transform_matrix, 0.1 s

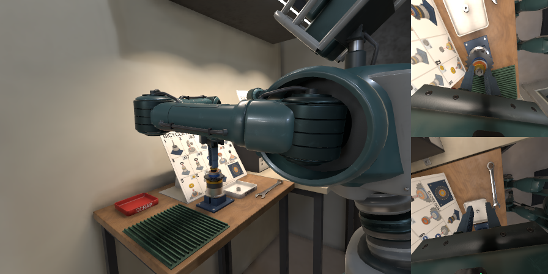R 409 -238 1070, -1 -1 -100, -100 0 1, 28. L 442 16 1036, 0 0 -100, -87 49 0, 24. Base. Camera -59 558 1227, 70 -71 -13, -72 -70 -6
right matrix: 0.004 -1.000 -0.010 0.409 -1.000 -0.004 -0.010 -0.238 0.010 0.010 -1.000 1.070; gripper: 0.028
left matrix: -0.489 -0.872 0.001 0.442 -0.872 0.489 -0.003 0.016 0.002 -0.002 -1.000 1.036; gripper: 0.024
base: 0.000 0.000 0.000

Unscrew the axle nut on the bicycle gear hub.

right matrix: 0.003 -1.000 -0.009 0.409 -1.000 -0.003 -0.009 -0.238 0.009 0.009 -1.000 1.070
left matrix: -0.848 -0.530 0.000 0.442 -0.530 0.848 -0.003 0.016 0.002 -0.002 -1.000 1.036
